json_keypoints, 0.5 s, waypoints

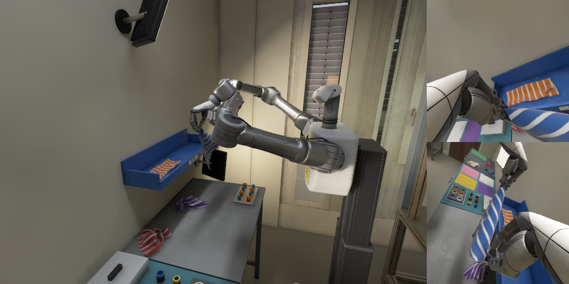R 631 -126 553, -3 -8 -100, 41 91 -8, 18, tips 16 34 134, 25 68 136, 7 68 135, -12 68 132. L 660 118 573, 13 6 -99, -90 -42 -14, 0, tips 18 -45 135, 28 -53 136, 7 -53 136, -11 -52 132. Base. Camera 216 1178 831, 31 -91 -28, -95 -32 -1
{"right": {"points": [634.6, -116.6, 672.9, 623.1, -143.1, 554.9, 638.8, -108.7, 551.7], "thumb": [15.8, 33.6, 134.2], "index": [25.3, 67.5, 135.8], "middle": [6.5, 68.1, 135.3], "ring": [-11.5, 68.4, 131.8]}, "left": {"points": [644.5, 110.9, 691.7, 650.7, 113.8, 571.5, 668.6, 122.2, 574.3], "thumb": [17.6, -45.3, 135.2], "index": [27.6, -53.5, 135.5], "middle": [6.9, -53.2, 136.2], "ring": [-11.2, -51.5, 131.5]}, "base": [0.0, 0.0, 0.000]}

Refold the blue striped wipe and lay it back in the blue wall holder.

{"right": {"points": [634.6, -116.5, 673.0, 619.3, -151.6, 555.7, 642.7, -100.2, 551.0], "thumb": [14.4, 24.2, 133.9], "index": [24.8, 77.5, 135.3], "middle": [6.6, 77.3, 135.1], "ring": [-11.5, 77.2, 131.1]}, "left": {"points": [644.6, 111.0, 691.7, 650.7, 113.9, 571.5, 668.7, 122.3, 574.3], "thumb": [20.3, -70.1, 124.5], "index": [21.8, -40.2, 130.0], "middle": [5.8, -44.2, 131.6]}, "base": [0.1, 0.0, 0.000]}
